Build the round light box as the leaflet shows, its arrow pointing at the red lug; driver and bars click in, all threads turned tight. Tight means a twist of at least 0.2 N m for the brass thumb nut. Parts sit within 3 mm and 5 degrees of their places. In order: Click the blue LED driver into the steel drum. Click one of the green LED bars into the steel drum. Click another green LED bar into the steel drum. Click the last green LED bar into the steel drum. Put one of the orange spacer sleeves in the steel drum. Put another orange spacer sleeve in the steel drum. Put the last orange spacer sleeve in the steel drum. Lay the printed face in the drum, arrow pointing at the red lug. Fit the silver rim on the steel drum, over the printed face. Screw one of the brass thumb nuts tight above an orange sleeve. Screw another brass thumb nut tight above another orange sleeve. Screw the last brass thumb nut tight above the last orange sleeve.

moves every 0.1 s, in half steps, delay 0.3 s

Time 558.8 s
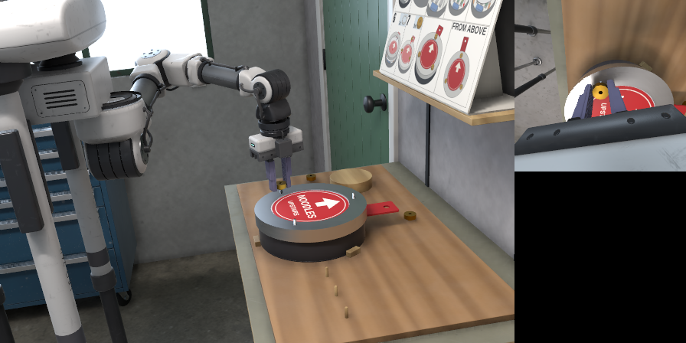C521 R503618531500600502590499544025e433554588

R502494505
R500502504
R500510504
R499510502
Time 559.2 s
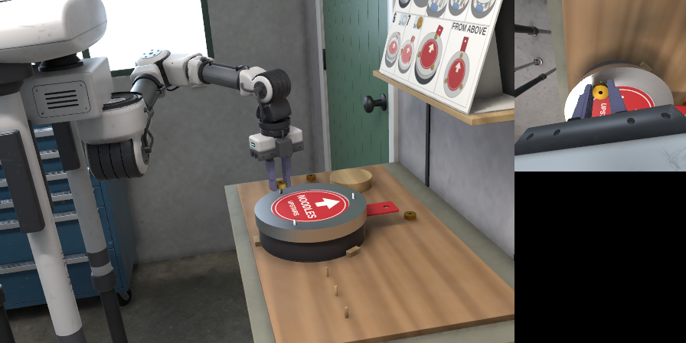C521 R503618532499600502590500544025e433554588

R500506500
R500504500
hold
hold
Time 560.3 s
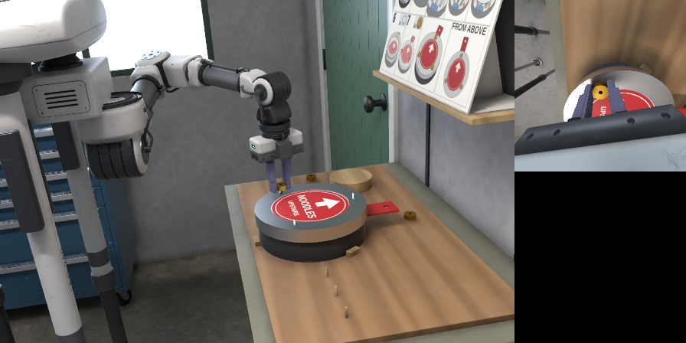C521 R503620532499600502590500544025e433555588

R500508500500508500500
R501508498500546500500e501510503
R501504498501588498500e500522504
R501504498502610501500
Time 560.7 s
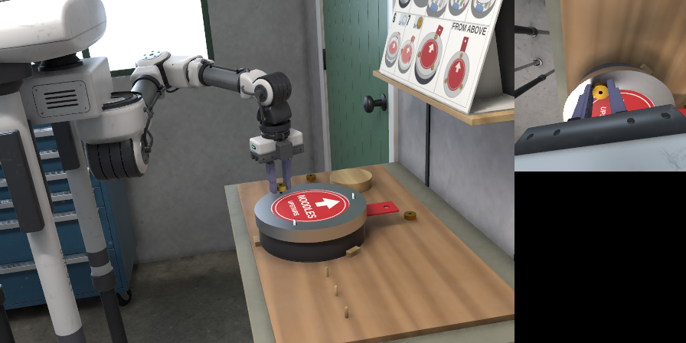C521 R503620532499600502590500543025e433555588

R501504498502614501500
R501504498500614500500e502532505
R499504497500614500500
R499504497502614501500
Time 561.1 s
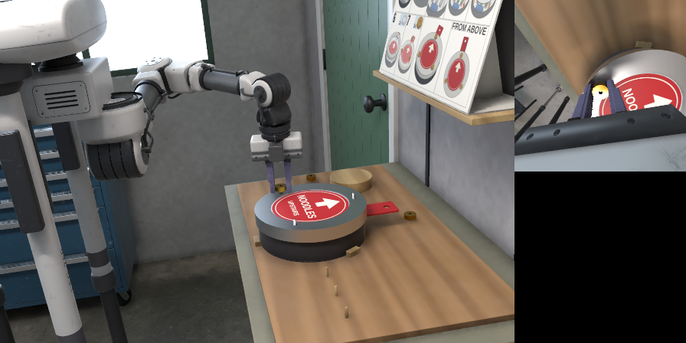C521 R503621532500600502598500482025e433559589

R499504497502614501500e503530504
R499504497502614501500
R497504496502614501500e500528504
R496504498502614501500
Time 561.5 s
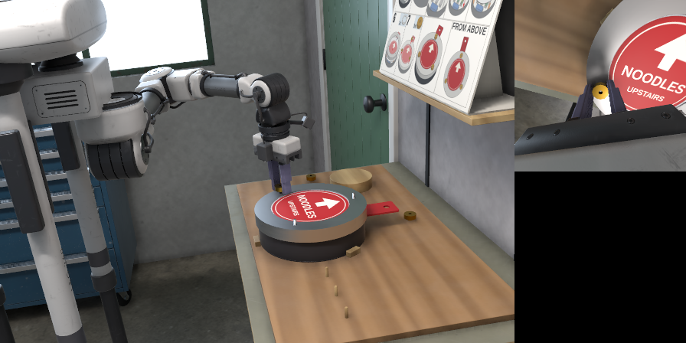C521 R504621532502600501554500416025e433566590

R496504498502616501500e504524500
R496504498502616501500
R496504498502614501500
R496504500502614501500e504522500
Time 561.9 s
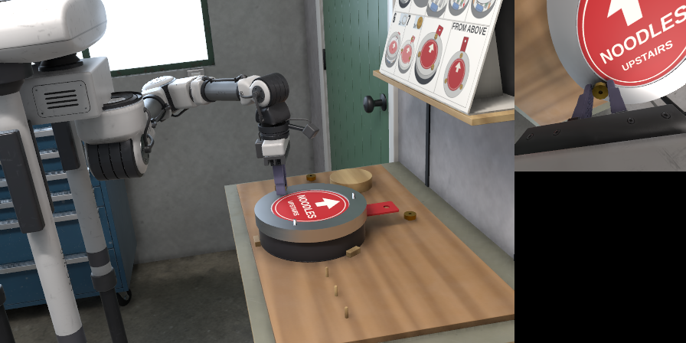C521 R504621532503600499474500403025e434572591

R497504501502614501500
R497502501503614499500e504508500
R497502501503614499500e501482498
R497502501503614499500e501480498
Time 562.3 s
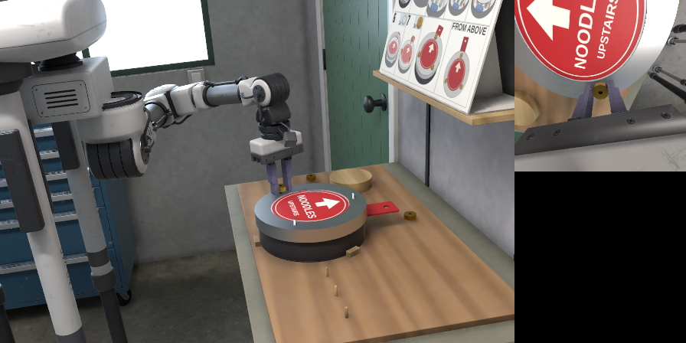C521 R503621531501600497411500455025e435577591

R497502501503614499500
R499502502502614501500e502494501
R499502502502614501500e500480500
R499502502500612500500e500494500
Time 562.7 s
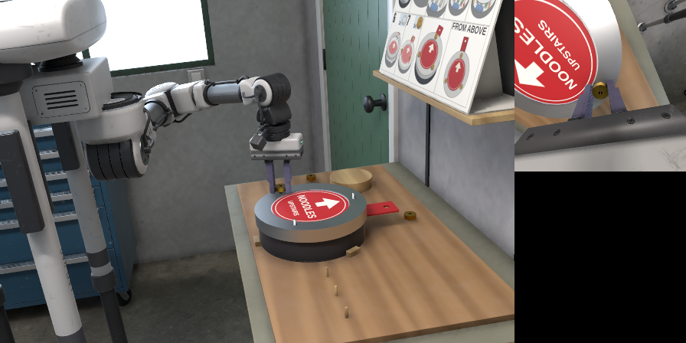C521 R503621531499600498406500535025e435576591

R499502502502612501500
R501502503502614501500e502494501
R501502503502606501510e497478501
R502502501502566501508
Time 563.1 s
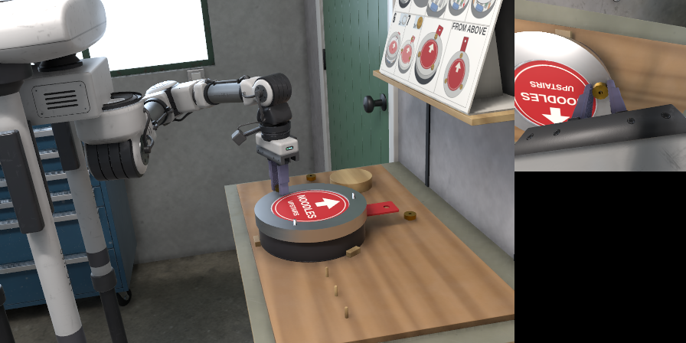C521 R503621532498600499463500593025e435575591

R500502500500526500500
hold
hold
hold
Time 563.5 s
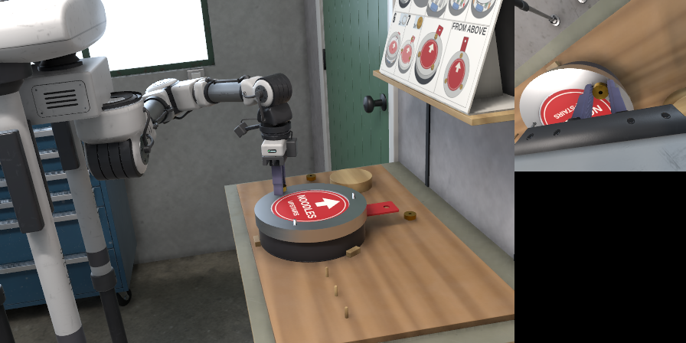C521 R503621532498600500523500597025e436574591

R500500500500490500500
R502500501500450500500e496482500
R503500499500408500500
R501498498501386498500e494474499
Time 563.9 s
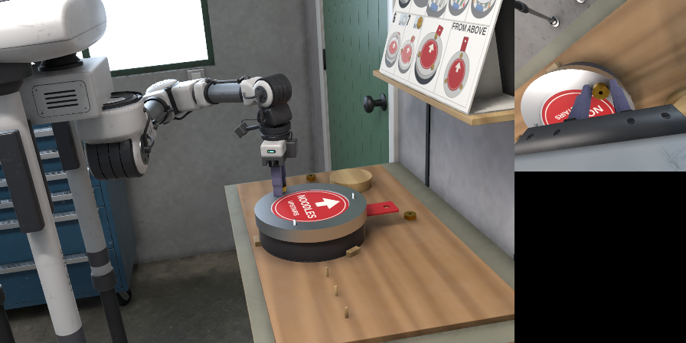C521 R503621532498600500523500597033e436574591

R499498497501382498500e488470500
R500498500501382498500
R502500501498382499500e490470497
R502500501498382499500
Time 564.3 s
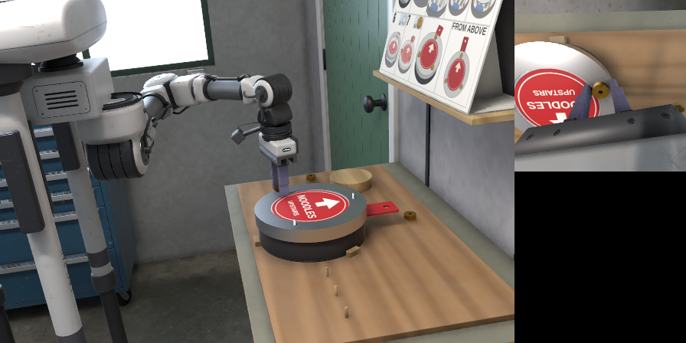C521 R503621532499600500458500591033e435570590

R499498502500380500500e491466495
R500498500500380500500
R500498500500382500500e495464493
R500500500500382500500e496458491
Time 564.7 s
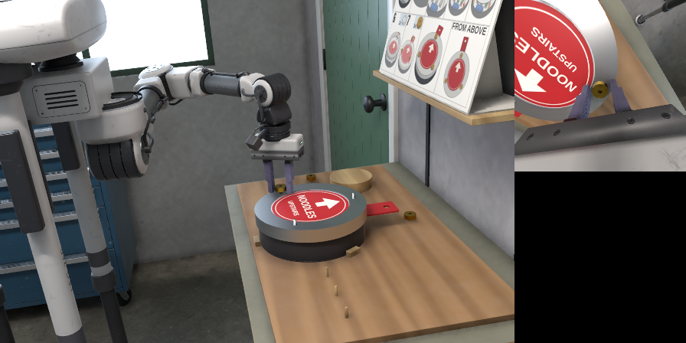C521 R503621532500600499403500526033e433564590

R500500500500382500500
R500500500500382500500e498460487
R500500500500382500500e498482495
R500500500500382500500e500500500
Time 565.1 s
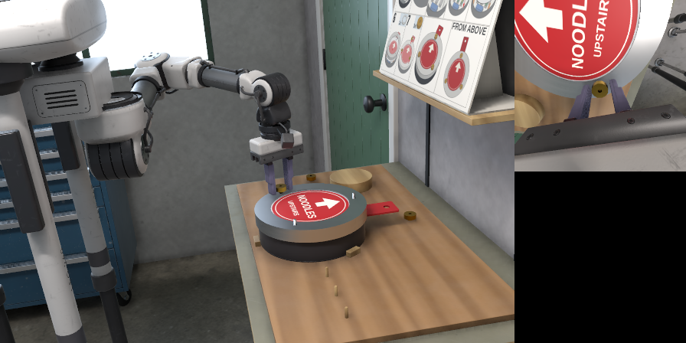C521 R503621532500600500418500443033e432556588

R500500500498382499500
R500500500498380499500e497502501
R500500500498380499500
R500500500500382500500e499500502
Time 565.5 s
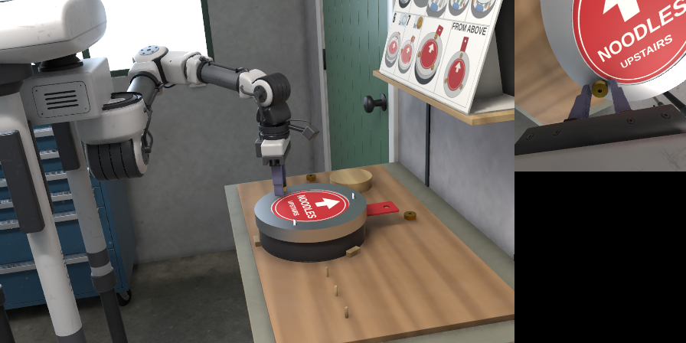C521 R503621532500600500491500400033e432552587

R500500500500382500500e501504503
R500500500498382499500
R500500500498382499500e500502500
R500500500500380500500
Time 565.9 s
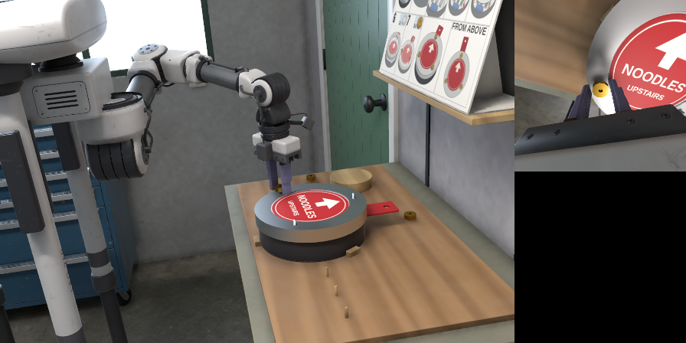C521 R503620532500600500571500429033e432551587

R500500500500388500487
R500500500500430500500
R500500500498474499500
hold
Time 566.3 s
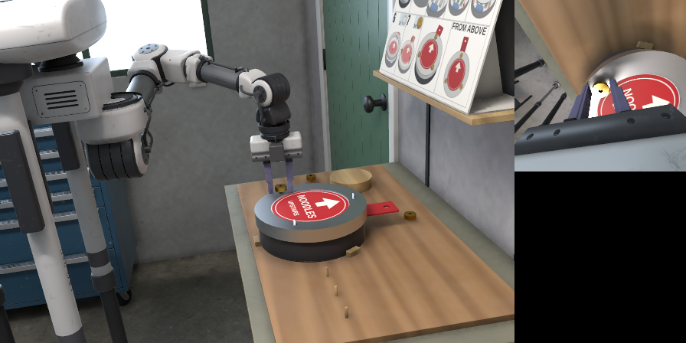C521 R503621532500600501600500508033e432550587

hold
hold
R500500500500550500500
R500500500502598501500
R500500500502616501500
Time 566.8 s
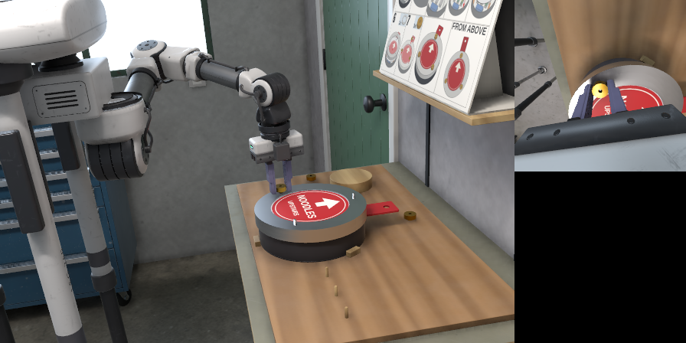C521 R503621532500600500596500529026e431548586

R500500500500618500500e504538509
R500500500500618500500
R500500500502618501500e502528508
R500500500502618501500
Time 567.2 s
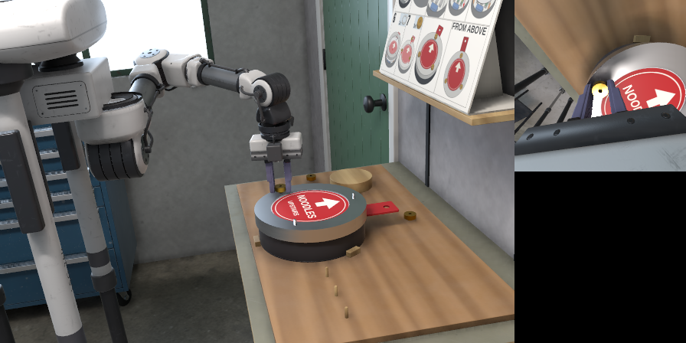C521 R503621532500600500596500474026e432555588

R500500500502620501500
R500500500502620501500e506530506
R500500500502618501500
R500500500502618501500
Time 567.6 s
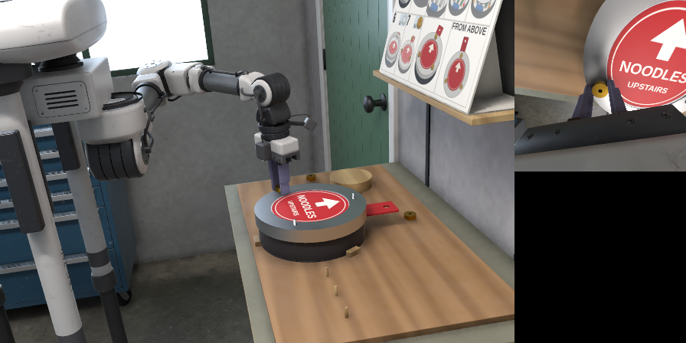C521 R503621532500600500542500409026e433562590

R500500500502618501500e505524503
R500500500500618500500
R500500500500620500500
R500500500501620498500e504524500
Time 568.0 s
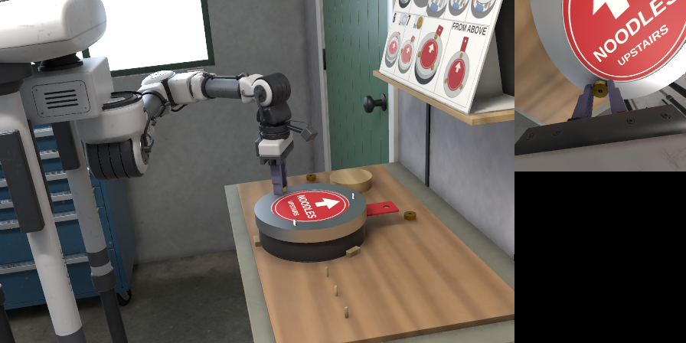C521 R503621532500600500457500410026e434569591

R500500500501618498500
R500498500502618501500e507512499
R500498500502618501500e497480501
R500498500500620500500e496480500
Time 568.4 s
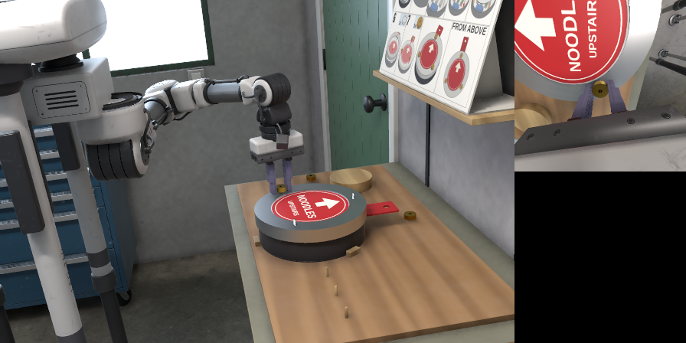C521 R503621532500600500403500475026e435575591

R500498500500620500500
R500498500500618500500e504522500
R500498500503618499500e497490501
R500498500503618499500e496478500
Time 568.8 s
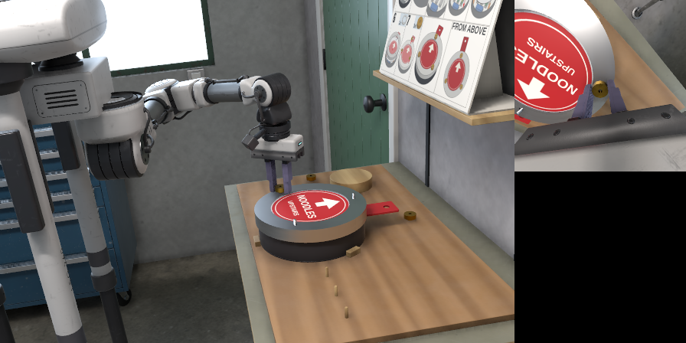C521 R503621532500600500418500558026e435574591

R500498500502612501510
R500498500500572500508
R500498500500526500500
hold
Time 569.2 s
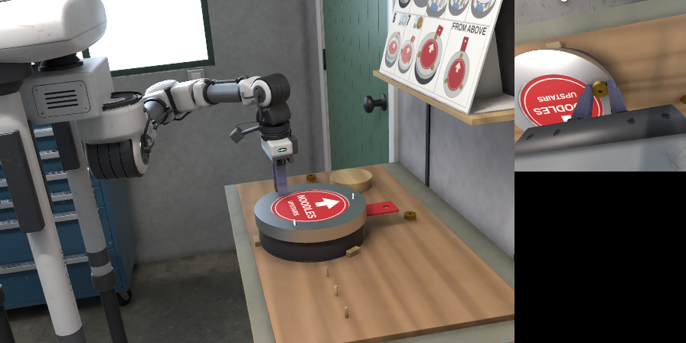C521 R503621532500600500491500600026e435574591

hold
hold
R500500500500492500500e501490498
R500500500500452500500e498482499
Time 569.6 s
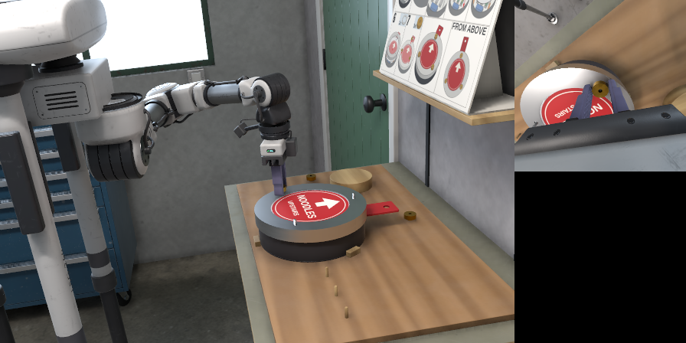C521 R503620532500600500523500597034e436576591

R500500500500408500500
R500502500500386500500e496476500
R500500500498382499500
R500500500498382499500e491474500
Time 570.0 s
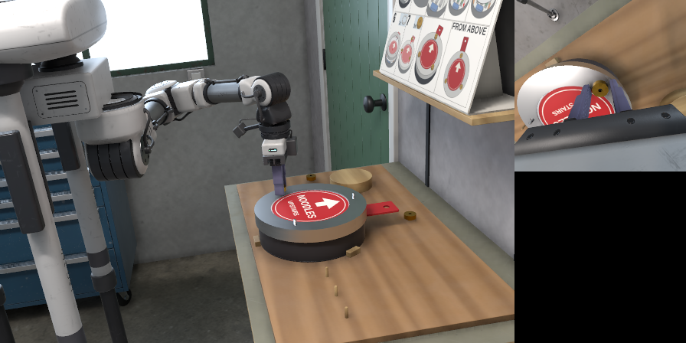C521 R503620532500600500509500600034e435574591

R499500502500382500500
R500500500500380500500e495466497
R500500500498380499500
R500500500498382499500e491466495
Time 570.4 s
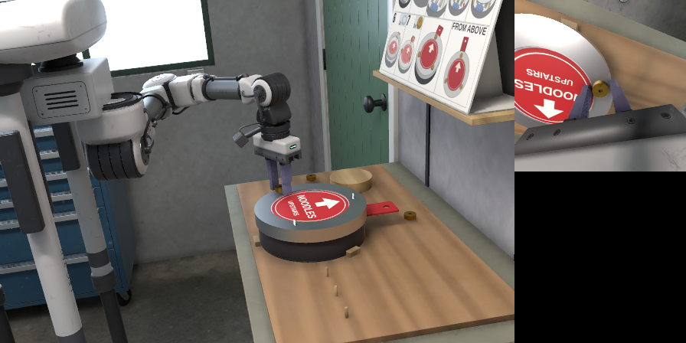C521 R503620532500600500431500572034e434569591

R500500500500382500500
R500500500500382500500e494464494
R500500500498382499500
R500498500498382499500e493464492
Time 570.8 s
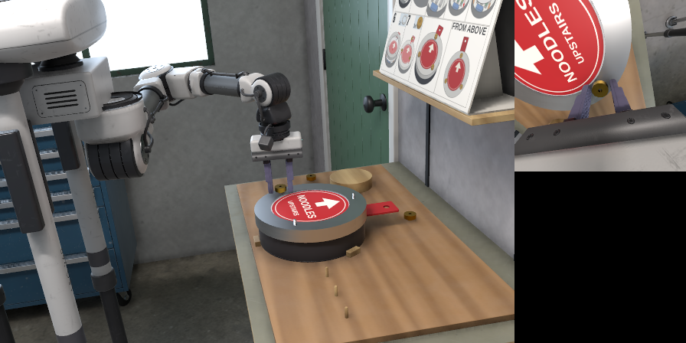C521 R503621532500600500400500493034e433563590

R500500500500382500500
R500500500500382500500e498458487
R500500500498382499500e497480494
R500498500498380499500e498498499
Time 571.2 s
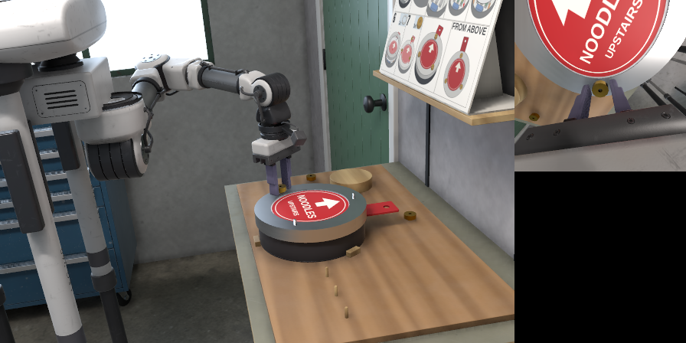C521 R503620532500600500441500419034e432555588

R500500500498380499500e500502500
R500500500498382499500e499508502
R500500500498382499500
R500500500500382500500e502502501
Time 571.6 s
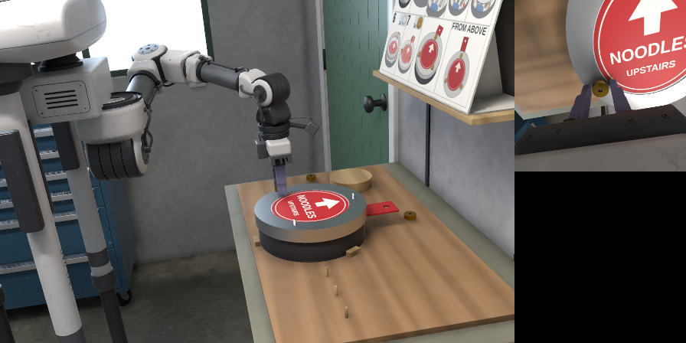C521 R503620532500600500524500403034e432551587

R500500500500382500500e502502501
R500500500498382499500
R500500500498388499486e497468489
R500500500500428500500
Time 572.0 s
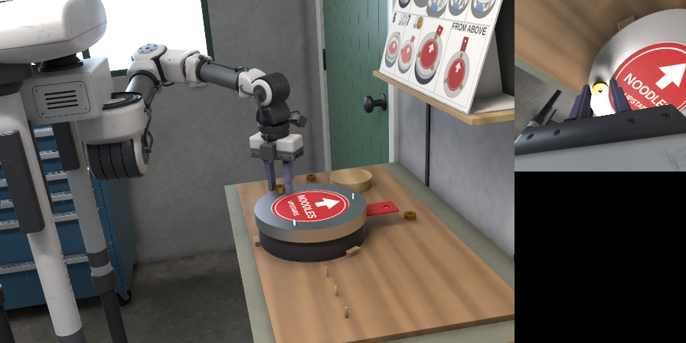C521 R503620532500600500590500456034e432551587

R500500500500474500500
hold
R500500500500508500500
R500500500500548500500
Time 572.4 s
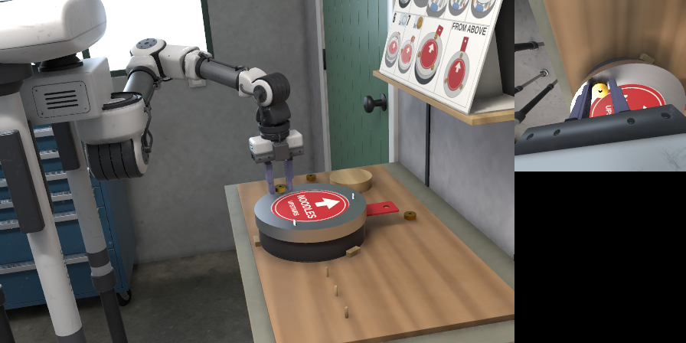C521 R503620532500600501596499527026e432547585

R500500500500592500500
R500500500500614500500e502540513
R500500500500618500500
R500500500502620501500e504534509
